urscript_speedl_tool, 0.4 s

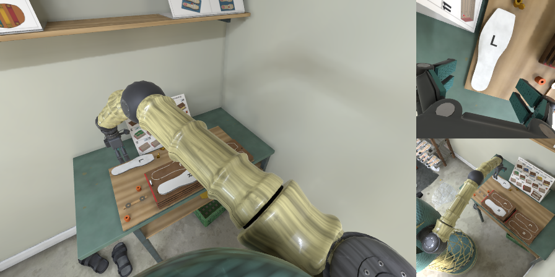R -485 725 655, 1 100 -1, 56 -1 -83, 112. Base. Camera 844, 0 67 74, 100 0 0

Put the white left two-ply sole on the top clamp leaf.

speedl(in_tool([-0.003, -0.002, 0.013, 0.00, 0.00, -0.01]), a=5)
rq_move(0)
set_base([0.000, 0.000, 0.000])
